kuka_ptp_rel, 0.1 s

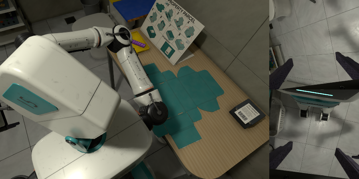R joints 117 6 -69 93 -60 110 -83, 305 22 289, 0 0 -100, 0 100 0, 128. L joints 85 65 -58 132 -98 95 -36, 436 239 176, 49 -9 -87, -85 15 -50, 128. Torso joints 282. Base. Camera -121 -6 891, 42 -33 -85, -56 -83 5

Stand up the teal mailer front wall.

SET_base({forward 29.6, left 0.0, turn_left 0.05})
